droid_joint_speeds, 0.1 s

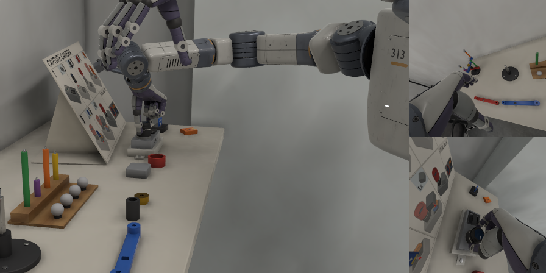R joints 58 78 -61 80 59 -113 134, 405 -650 73, 1 0 -100, -74 -67 -1, 22, tips 15 20 124, 16 69 125, 7 45 62, -10 43 56, -22 41 51. L joints 111 8 -84 73 -106 89 -116, 624 -37 346, 0 0 -100, -100 0 0, 96, tips 15 12 123, 21 -106 124, 4 -106 125, -13 -107 122, -28 -104 102. Torso joints 679. Camera 889 676 447, -43 -86 -27, -90 44 4

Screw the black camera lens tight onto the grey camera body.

[-0.07, 0.30, -0.13, 0.57, -0.22, 0.45, -0.65, 0.72, 0.001, -0.020, 0.001, -0.001, 0.021, 0.002, 0.000, 0.000, 0.000, 0.000, 0.000, 0.000, 0.000, 0.000, 0.000, 0.00, 0.01, 0.00, 0.02, 0.00, 0.00, 0.01, 0.00, 0.000, 0.000, 0.000, 0.000, 0.000, 0.000, 0.000, 0.000, 0.000, 0.000, 0.000, 0.000, 0.000, 0.000, 0.000, 0.003]
